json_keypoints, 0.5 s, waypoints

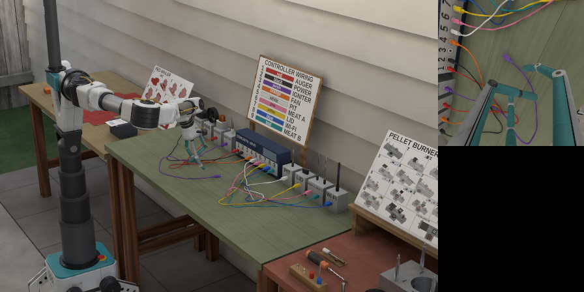R 497 -362 78, 36 -5 -93, -93 9 -36, 73, tips 0 53 154, 32 19 200, -33 18 199. Base. Camera -788 -2753 1330, 45 80 -40, 87 -50 0
{"arm": {"points": [453.6, -355.8, 190.0, 539.5, -365.6, 94.8, 453.6, -357.4, 61.4], "thumb": [0.0, 53.2, 154.5], "index": [32.1, 18.6, 199.6], "middle": [-32.9, 18.5, 199.2]}, "base": [0.0, 0.0, 0.000]}

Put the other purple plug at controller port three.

{"arm": {"points": [474.5, -367.1, 155.9, 564.2, -390.7, 66.8, 483.0, -369.4, 27.5], "index": [32.4, 18.7, 199.6], "middle": [-33.2, 18.6, 199.3]}, "base": [0.0, 0.2, 0.000]}
